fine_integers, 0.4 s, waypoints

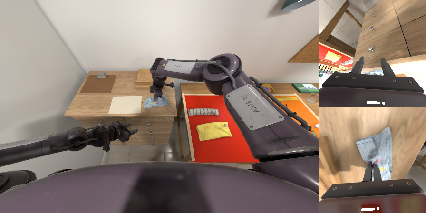R 588 34 915, -2 17 -99, -99 -14 0, 5. L 371 163 915, 49 -40 -77, 64 77 0, 50. Base. Head 0 56. Camera 126 3 1509, 56 0 -83, 0 -100 0
58844,3432,91533,-22832,19776,1922,466,37077,16306,91473,8370,23264,-2982,4997,0,0,0,-3,9769

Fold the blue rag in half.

58590,3413,91248,-22846,19785,1950,166,37108,16316,91472,8369,23266,-2982,4997,-8,-10,3,-26,9766
